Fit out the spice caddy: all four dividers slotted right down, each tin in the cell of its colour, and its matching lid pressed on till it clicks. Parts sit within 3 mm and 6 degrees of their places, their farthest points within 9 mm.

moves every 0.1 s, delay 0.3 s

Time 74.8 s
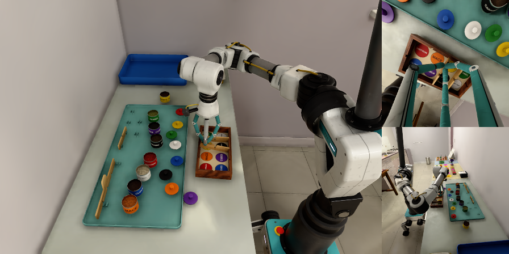C542 R514672418500600500508500600002t500491699i503502697m492504700e546622497

Rt500497500i516508505m498501499
R500498500500500499500t500493500i521511504m494504499
R502496500500500498500i523511504
R510496501500500497500t500496500i523511504
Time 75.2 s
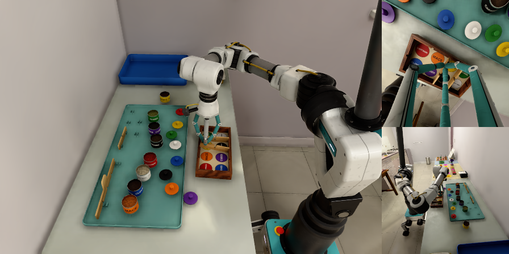C542 R514671418500600500508500600002t500491699i504503699m492504700e546622497

R520500502500500496500i518508503
R532504500500500496500i498499499
R539506498500500496500i488494497
R538508497500500496500i487494497
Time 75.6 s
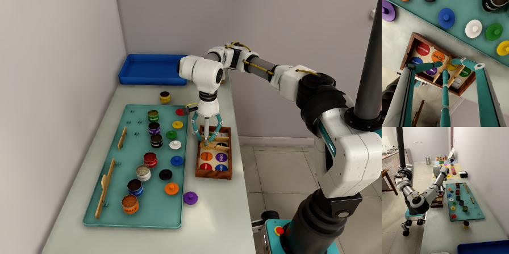C542 R515670418503600500508500600028t500484699i526514703m487508699e546621497

R532508496500500496500i492496498
R522510497
R512512498
R506513498
